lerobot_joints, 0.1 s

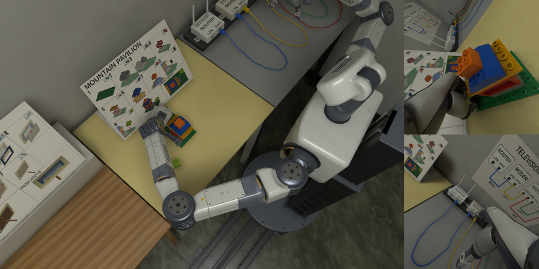R joints -4 81 41 127 84 -94 31, 401 -400 255, 0 0 -100, 100 0 0, 96, tips 15 -12 123, 21 106 124, 4 106 125, -13 107 122, -28 104 102. L joints 85 54 -99 92 110 -40 -62, 601 205 25, 31 2 -95, -13 99 -3, 3, tips 13 -33 124, 16 -58 125, 7 -45 63, -10 -43 56, -22 -42 51. Torso joints 565. Base. Camera 148 585 1252, 21 -32 -92, -83 -56 0
{"right_j1.pos": -4.3, "right_j2.pos": 81.0, "right_j3.pos": 41.2, "right_j4.pos": 127.3, "right_j5.pos": 84.4, "right_j6.pos": -93.7, "right_j7.pos": 31.1, "right_grip.pos": 100, "right_thumb_x.pos": 14.9, "right_thumb_y.pos": -12.0, "right_thumb_z.pos": 123.1, "right_index_x.pos": 21.1, "right_index_y.pos": 105.6, "right_index_z.pos": 124.2, "right_middle_x.pos": 3.9, "right_middle_y.pos": 106.3, "right_middle_z.pos": 125.3, "right_ring_x.pos": -12.5, "right_ring_y.pos": 106.7, "right_ring_z.pos": 121.6, "right_little_x.pos": -28.1, "right_little_y.pos": 104.4, "right_little_z.pos": 102.2, "left_j1.pos": 85.1, "left_j2.pos": 53.7, "left_j3.pos": -98.9, "left_j4.pos": 91.8, "left_j5.pos": 109.7, "left_j6.pos": -39.9, "left_j7.pos": -62.3, "left_grip.pos": 3, "left_thumb_x.pos": 13.2, "left_thumb_y.pos": -33.1, "left_thumb_z.pos": 123.7, "left_index_x.pos": 15.8, "left_index_y.pos": -57.5, "left_index_z.pos": 125.3, "left_middle_x.pos": 6.6, "left_middle_y.pos": -45.0, "left_middle_z.pos": 62.7, "left_ring_x.pos": -10.0, "left_ring_y.pos": -42.9, "left_ring_z.pos": 56.2, "left_little_x.pos": -22.0, "left_little_y.pos": -42.1, "left_little_z.pos": 50.6, "t1.pos": 565.3, "forward.pos": 0.0, "left.pos": 0.0, "turn_left.pos": 0.0}

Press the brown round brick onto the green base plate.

{"right_j1.pos": -4.3, "right_j2.pos": 81.2, "right_j3.pos": 41.0, "right_j4.pos": 127.1, "right_j5.pos": 84.4, "right_j6.pos": -93.5, "right_j7.pos": 31.2, "right_grip.pos": 100, "right_thumb_x.pos": 14.9, "right_thumb_y.pos": -12.0, "right_thumb_z.pos": 123.1, "right_index_x.pos": 21.1, "right_index_y.pos": 105.6, "right_index_z.pos": 124.3, "right_middle_x.pos": 3.9, "right_middle_y.pos": 106.3, "right_middle_z.pos": 125.3, "right_ring_x.pos": -12.6, "right_ring_y.pos": 106.7, "right_ring_z.pos": 121.6, "right_little_x.pos": -28.1, "right_little_y.pos": 104.3, "right_little_z.pos": 102.2, "left_j1.pos": 84.8, "left_j2.pos": 53.5, "left_j3.pos": -98.9, "left_j4.pos": 91.5, "left_j5.pos": 109.8, "left_j6.pos": -39.9, "left_j7.pos": -62.5, "left_grip.pos": 0, "left_thumb_x.pos": 17.7, "left_thumb_y.pos": -51.2, "left_thumb_z.pos": 117.7, "left_index_x.pos": 18.9, "left_index_y.pos": -41.2, "left_index_z.pos": 119.1, "left_middle_x.pos": 6.6, "left_middle_y.pos": -45.1, "left_middle_z.pos": 62.7, "left_ring_x.pos": -10.1, "left_ring_y.pos": -42.7, "left_ring_z.pos": 56.1, "left_little_x.pos": -21.4, "left_little_y.pos": -41.2, "left_little_z.pos": 51.0, "t1.pos": 565.0, "forward.pos": 0.0, "left.pos": 0.0, "turn_left.pos": 0.0}
